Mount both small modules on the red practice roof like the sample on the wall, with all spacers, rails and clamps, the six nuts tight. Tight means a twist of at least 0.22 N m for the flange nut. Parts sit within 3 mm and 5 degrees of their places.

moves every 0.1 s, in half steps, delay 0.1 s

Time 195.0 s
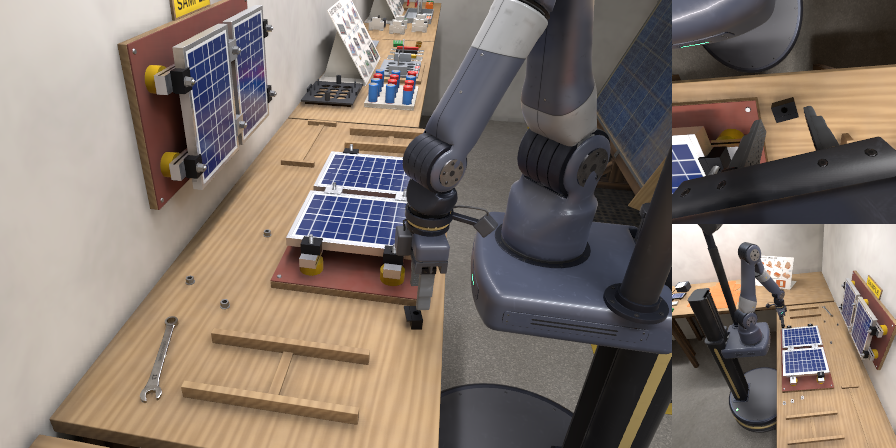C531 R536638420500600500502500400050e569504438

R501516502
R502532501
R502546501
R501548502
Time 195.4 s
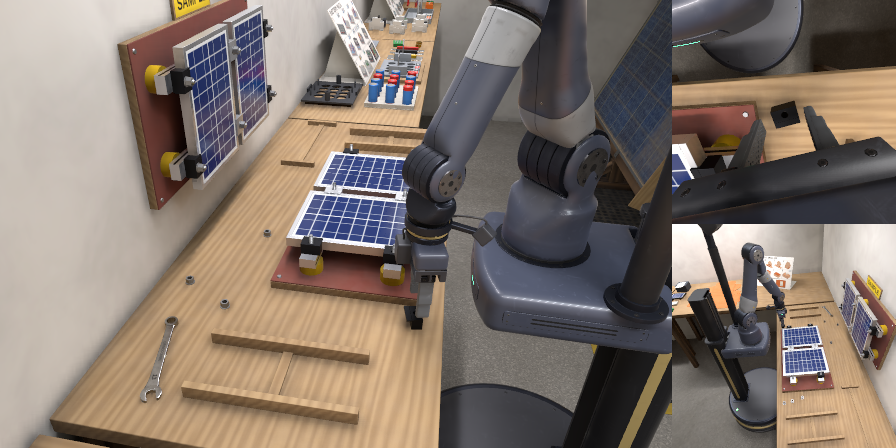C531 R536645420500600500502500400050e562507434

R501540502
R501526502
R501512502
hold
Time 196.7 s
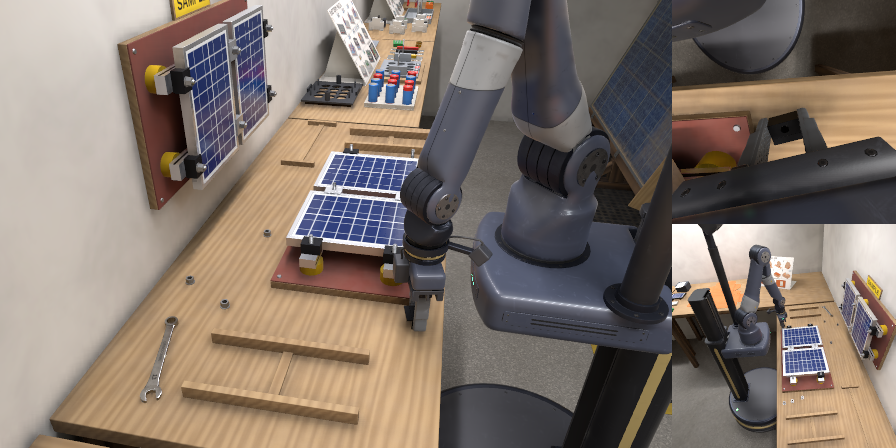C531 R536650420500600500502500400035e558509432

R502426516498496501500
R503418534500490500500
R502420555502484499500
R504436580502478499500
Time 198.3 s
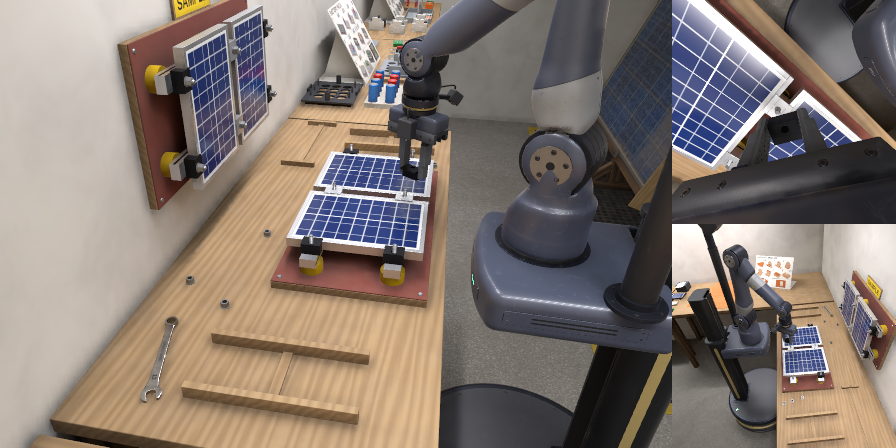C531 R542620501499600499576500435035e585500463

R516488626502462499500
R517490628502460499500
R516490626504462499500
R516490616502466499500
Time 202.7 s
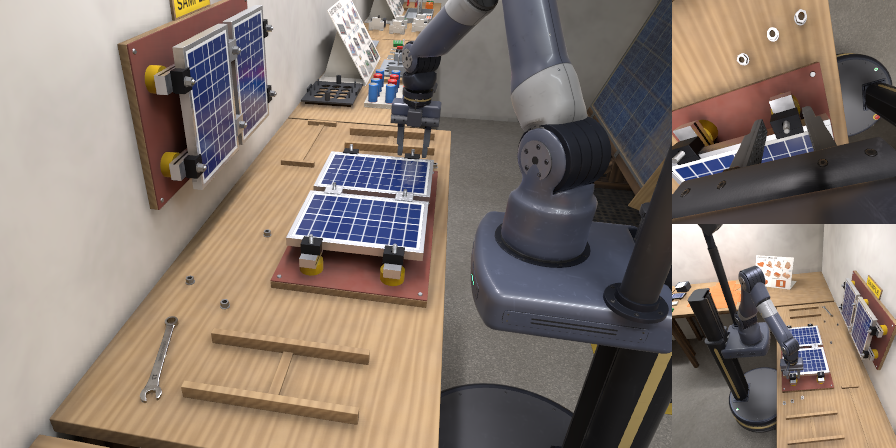C531 R548632549500600500597500475047e574513496

R487502551500538500500
R482528565498550501500
R480544573498556501500
R483544569500554500500
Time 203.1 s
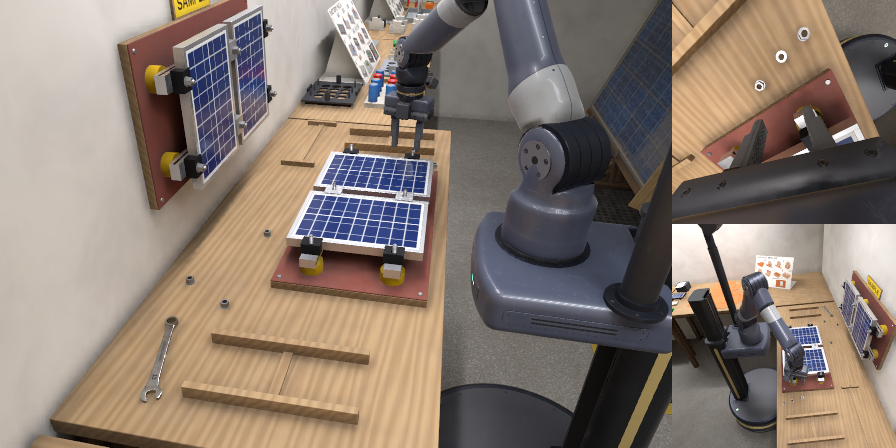C531 R545636563500600499582500443047e570521506

R488532549502538499500
R493518527502522499500
R497506511
R499500502501502502500
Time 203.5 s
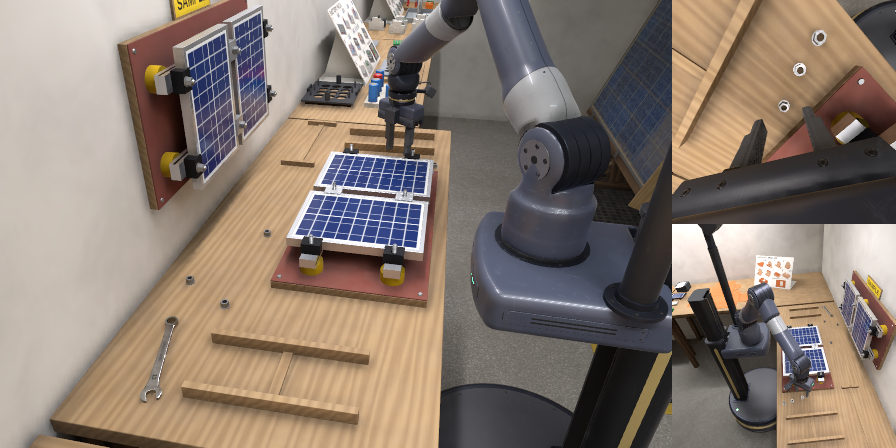C531 R543642570500600500570500428047e568527512

hold
R501498498
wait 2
R501498498
hold
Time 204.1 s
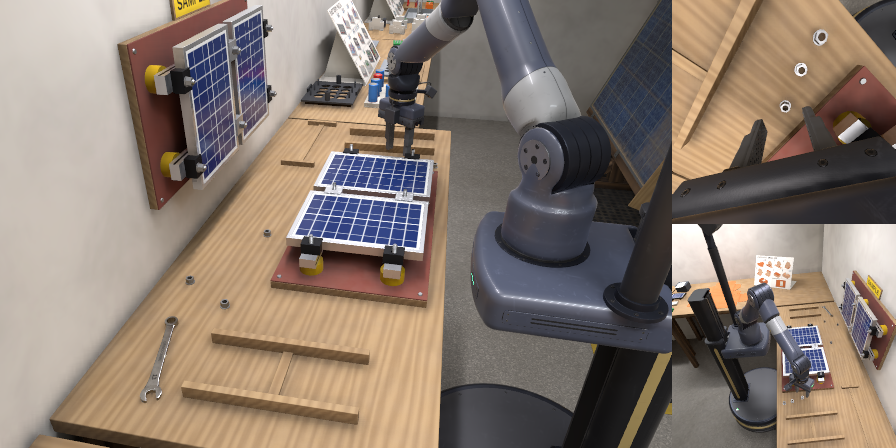C531 R543641570499600500569500428047e568527512

hold
R501508498500502500478
R501520498500504500500
R503534497500506500500
R503542497500506500500
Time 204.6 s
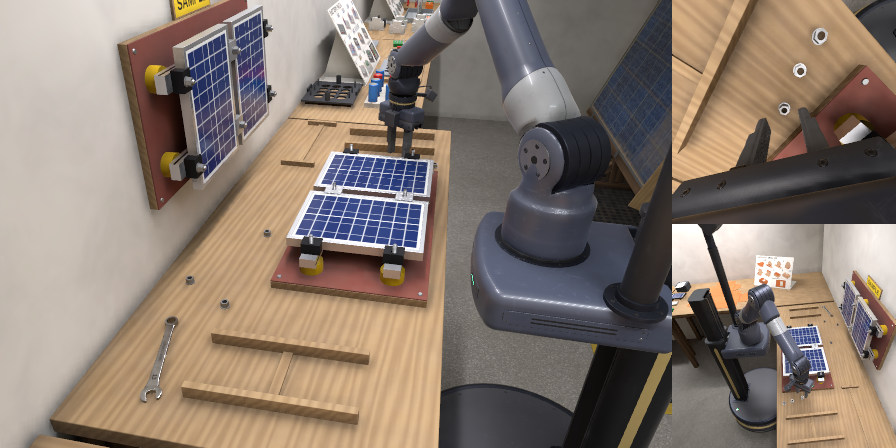C531 R543646570499600500567500426029e568529514

R502536499
R502524499
R502512499
hold
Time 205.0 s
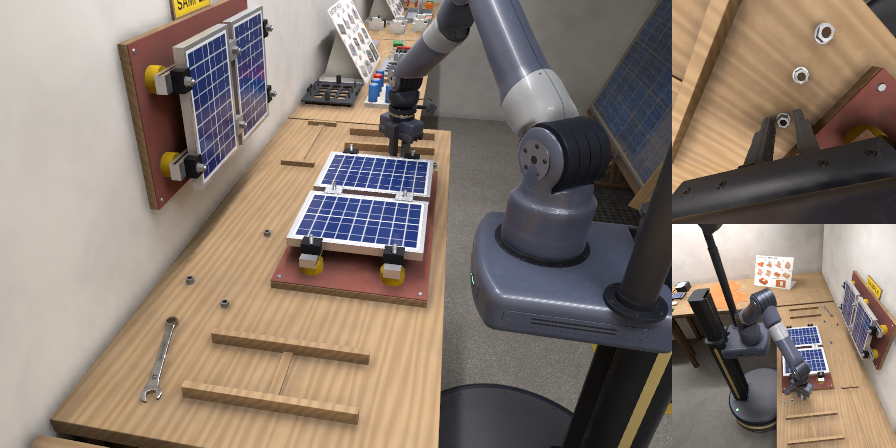C531 R543652570499600500566500425025e567532516

hold
R499498498
hold
hold
R499500498500500500475
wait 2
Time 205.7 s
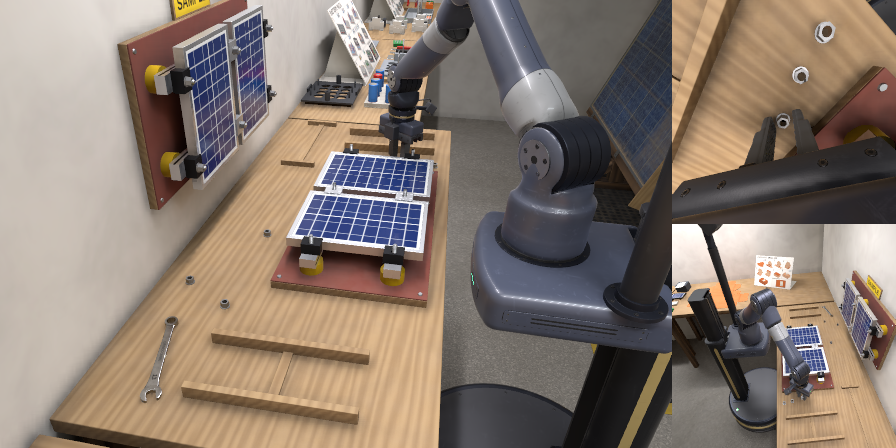C531 R543652570499600500566500425015e567532516

R502498499
hold
hold
R499494498
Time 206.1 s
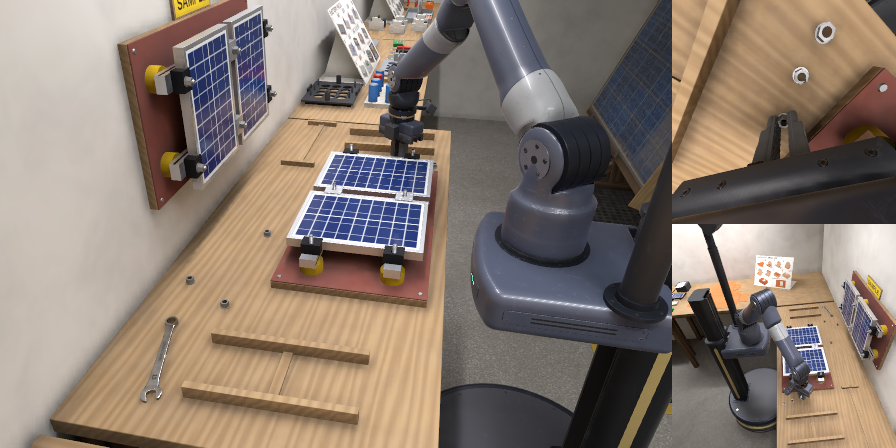C531 R543652570499600500566500425012e567532516

R497484497500498500500
R485472491500488500500
R469464483502474499500
R450452474502458499500
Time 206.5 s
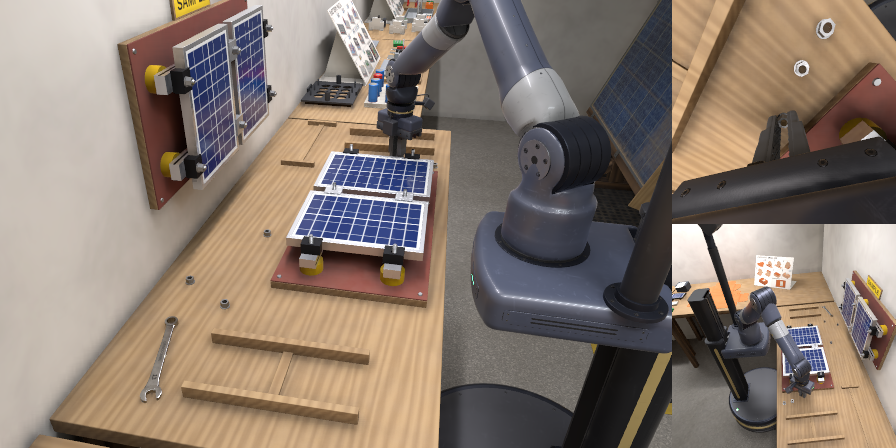C531 R540647568500600500573500432012e566529513

R433440464500444500500
R425432460500438500500
R421428459500434500500
R428434461498438501500
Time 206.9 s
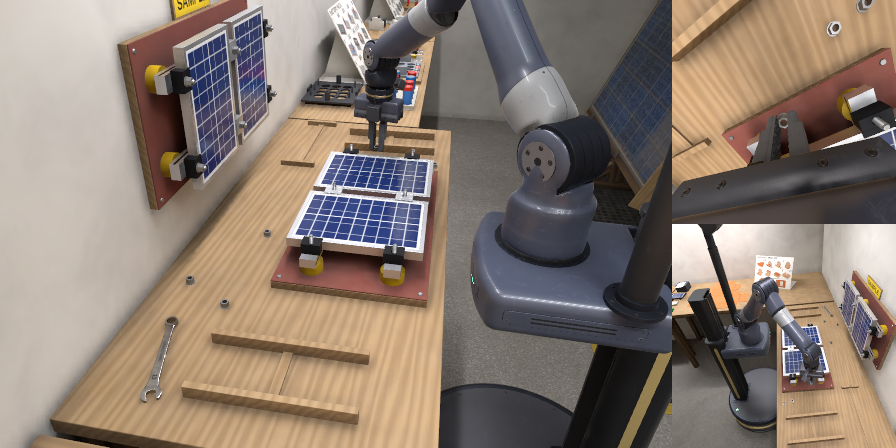C531 R524633560500600500596500472012e561523503

R436442467498446501500
R452458475500460500500
R469472483501474502500
R485484491501486502500
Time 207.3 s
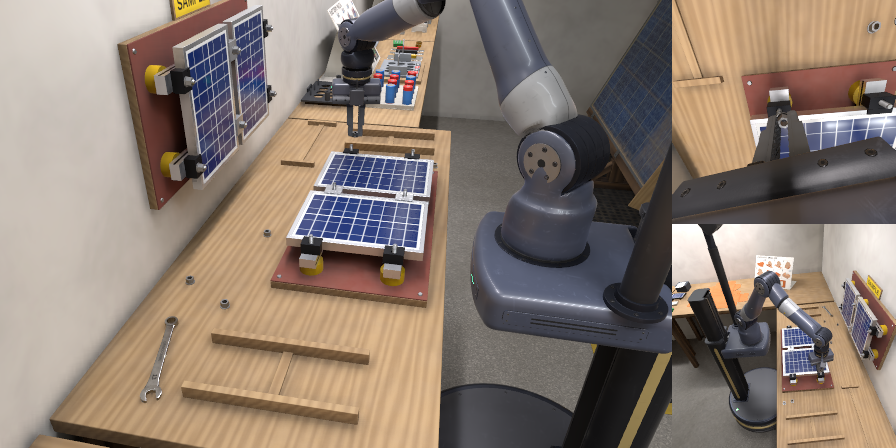C531 R513623555500600500600500504012e558521498

R495492497
hold
hold
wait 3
R502500499
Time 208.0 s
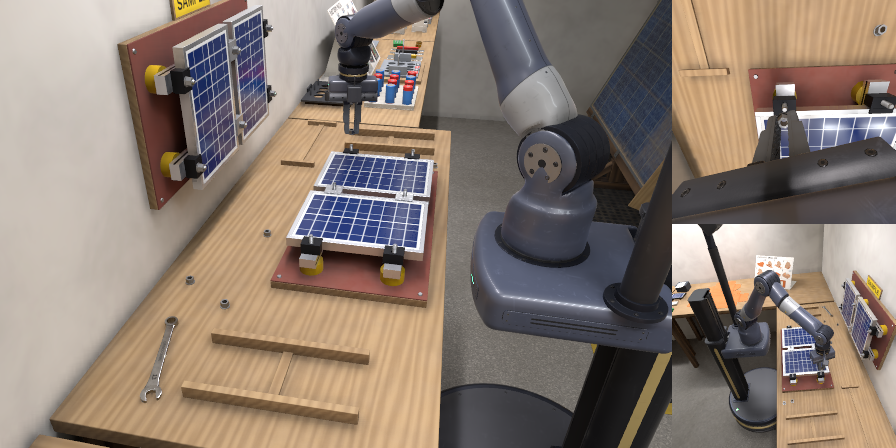C531 R512622554500600500600500506012e558520497

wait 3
R502510499
R502520499
R502526499
R501526498
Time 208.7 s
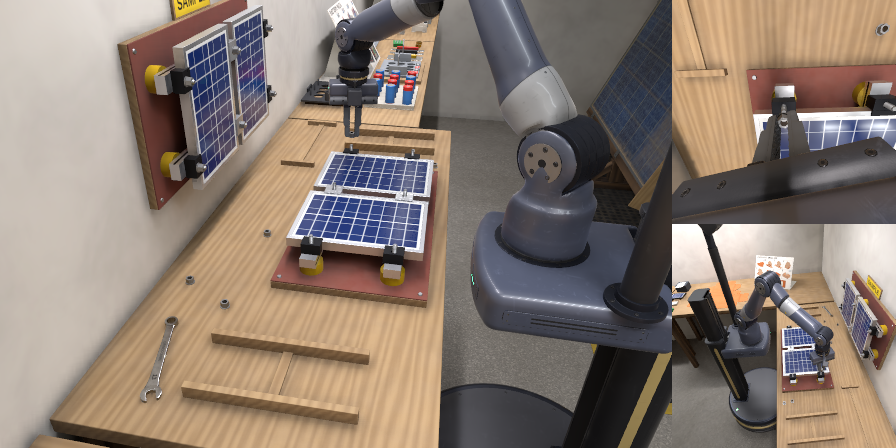C531 R512625554500600500600500506012e557522499

R501524498
R502518499
R502516499
R502512499
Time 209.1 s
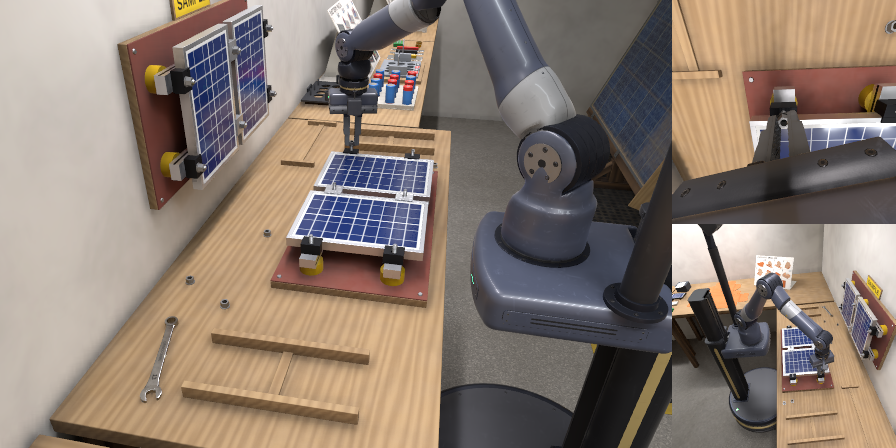C531 R512630554500600500600500506012e556523500

R502508499
hold
hold
R502502499500546500500
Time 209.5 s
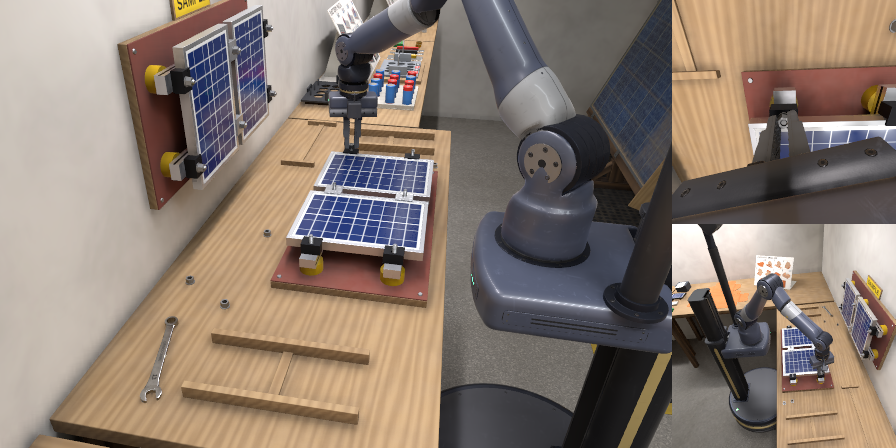C531 R512631554499600500600501506012e556524500

R502504499500592500500
R502504499498610501500
R502504499498612501500
R502504499498612501500
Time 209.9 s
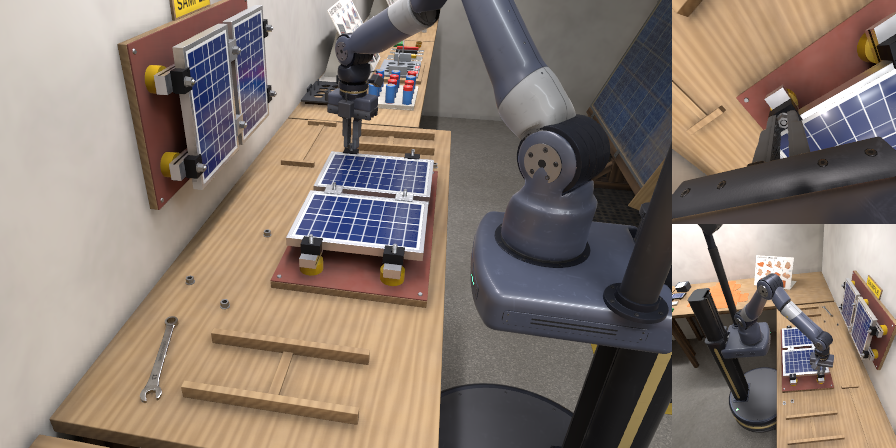C531 R512631554499600500577501436012e556524500

R502504499498614501500
R502504499498612501500
R502502499498610499500
R502502499498612499500
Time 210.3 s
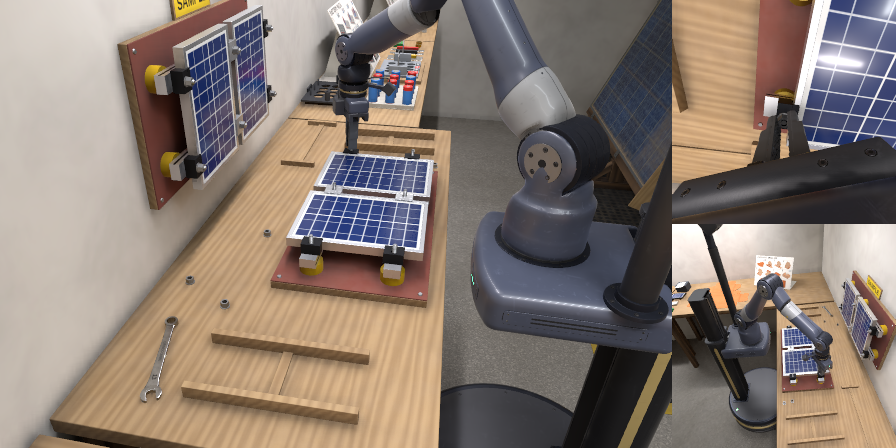C531 R512632554500600500503500400012e555524501

R504502499498612501500
R504502499498614501500
R504502499498612501500
R504502499498614501500
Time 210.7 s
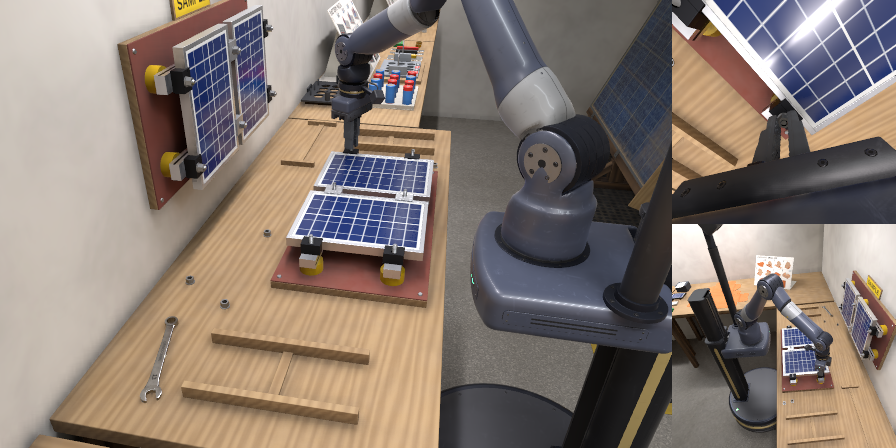C531 R512632554500600500428500431012e555524501

R504504499498614501500
R504504499498612501500
R504504499498610501500
R504504499498612501500
